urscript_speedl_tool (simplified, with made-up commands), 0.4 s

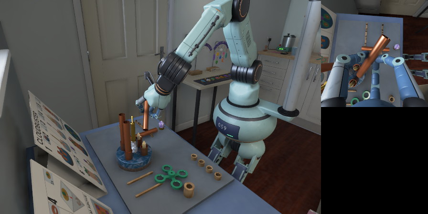R -43 344 687, -35 80 48, 94 28 21, 11, tips 0 -23 146, 5 8 142, -6 7 142. Base. Camera 509, 1 43 90, 100 -1 0

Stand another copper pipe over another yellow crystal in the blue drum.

speedl(in_tool([-0.062, -0.048, -0.081, 1.05, 0.70, -0.96]), a=5)
rq_move(255)
set_thumb([0.000, 0.000, 0.000])
set_index([0.000, 0.000, 0.000])
set_middle([0.000, 0.000, 0.000])
set_base([0.000, 0.000, 0.000])
